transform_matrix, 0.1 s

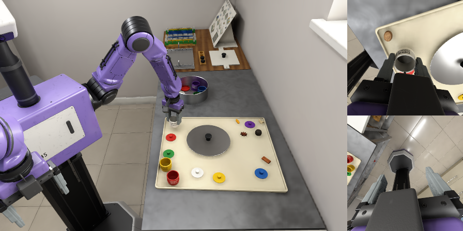R 402 -135 369, 0 0 -100, 0 -100 0, 94. L 196 514 65, 0 0 -100, 98 21 0, 49. Base. Camera 840 -132 857, -54 54 -64, 74 67 -6
right matrix: 1.000 0.000 -0.001 0.402 0.000 -1.000 -0.002 -0.135 -0.001 0.002 -1.000 0.369; gripper: 0.094
left matrix: -0.210 0.978 0.002 0.196 0.978 0.210 0.005 0.514 0.004 0.002 -1.000 0.065; gripper: 0.049
base: 0.000 0.000 0.000

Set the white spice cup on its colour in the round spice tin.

right matrix: 1.000 0.000 0.000 0.401 0.000 -1.000 0.000 -0.137 0.000 0.000 -1.000 0.369
left matrix: -0.112 0.994 0.001 0.176 0.994 0.112 0.005 0.538 0.004 0.002 -1.000 0.111; gripper: 0.039
